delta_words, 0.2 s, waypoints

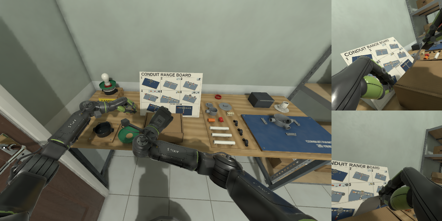R -18 407 445, 7 55 83, 61 -69 41, 0, tips 17 42 124, 25 49 125, 5 40 121, -10 43 56, -22 42 51. L -182 465 518, 65 75 13, -54 58 -61, 0, tips 15 -41 125, 24 -50 125, 7 -50 126, -10 -41 61, -21 -40 55. Base. Camera 1432, 0 67 75, 100 0 0

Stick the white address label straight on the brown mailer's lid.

R right 6 down 15 away 15 cw 3 tipleft 1t495504498i497493497m501505503r500500499l500500500 L right 29 down 2 away 17 tipaway 1 cw 3 tipleft 1t500496499i500501500m499502499r500500501l500500500 B500500500
